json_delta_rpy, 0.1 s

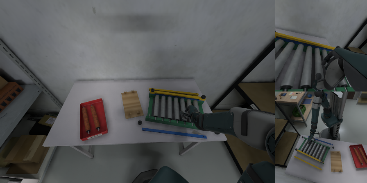R 467 291 93, -1 32 -95, 98 18 5, 18, tips 17 24 106, 17 70 107, 6 44 74. Base. Head 48 49. Camera -8 231 742, 44 49 -75, 74 -67 0

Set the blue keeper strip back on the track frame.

{"arm": {"position": {"x": -14.0, "y": -1.3, "z": 0.3}, "rotation": {"roll": -2.2, "pitch": -0.5, "yaw": 3.1}}}
